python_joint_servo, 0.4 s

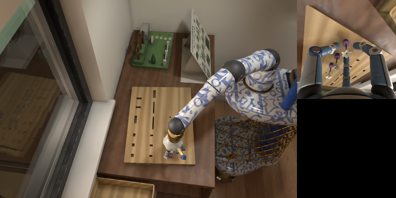R joints -48 60 -4 61 0 57 41, 499 429 77, 7 -2 -100, 99 9 7, 41, tips 0 -28 147, 24 14 147, -25 14 146. Torso joints 548. Base. Camera 485 1036 1299, 11 -60 -79, -99 -13 -4
arm.servo_j([-0.836, 1.050, -0.070, 1.066, -0.008, 0.994, 0.717])
arm.gripper.move(0.041)
arm.move_thumb(0.000, -0.028, 0.147)
arm.move_index(0.024, 0.014, 0.147)
arm.move_middle(-0.025, 0.014, 0.146)
torso.move(0.548)
base.move(0.000, 0.000, 0.000)

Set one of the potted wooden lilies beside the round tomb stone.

arm.servo_j([-0.835, 1.115, -0.069, 1.058, -0.008, 0.937, 0.721])
